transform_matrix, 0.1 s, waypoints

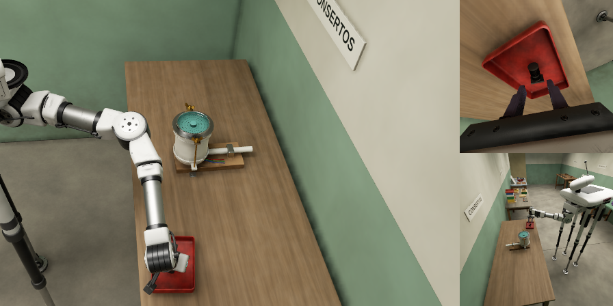R 485 -524 68, 34 32 -88, -70 71 -1, 42. Base. Camera 182 -1041 1200, 45 52 -73, 83 -54 13
matrix: -0.630 -0.699 0.338 0.485 -0.620 0.715 0.323 -0.524 -0.468 -0.007 -0.884 0.068; gripper: 0.042
base: 0.000 0.000 0.000

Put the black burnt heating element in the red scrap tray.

matrix: -0.653 -0.696 0.298 0.485 -0.636 0.718 0.283 -0.524 -0.411 -0.005 -0.912 0.094; gripper: 0.082
